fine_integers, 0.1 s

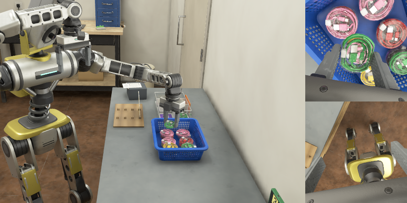R 278 22 419, 0 0 -100, 0 -100 0, 110. L 462 400 108, 0 0 -100, 100 8 0, 50. Base. Camera 1290 -627 805, -62 67 -41, 72 69 4
27823,2186,41931,-31403,3,-3,11000,46201,40000,10823,21308,23078,-2,4984,0,0,0

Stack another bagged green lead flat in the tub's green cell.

27811,2226,41938,-31408,3,-9,11000,43694,44717,10923,21312,23086,-59,4968,-17,0,-1
